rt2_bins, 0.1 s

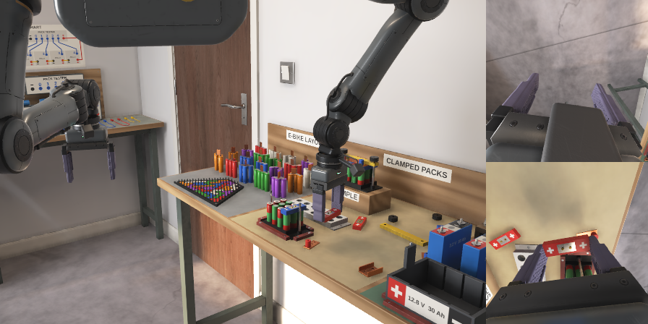R 125 -403 84, 0 0 -100, -59 81 0, 71. L 261 186 184, 0 0 -100, 0 -100 0, 94. Base. Camera -907 2 523, 95 -17 -27, -18 -98 -2

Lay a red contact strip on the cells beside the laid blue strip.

0 143 140 138 128 128 120 85 128 128 128 128 128 128 0 128 128 128
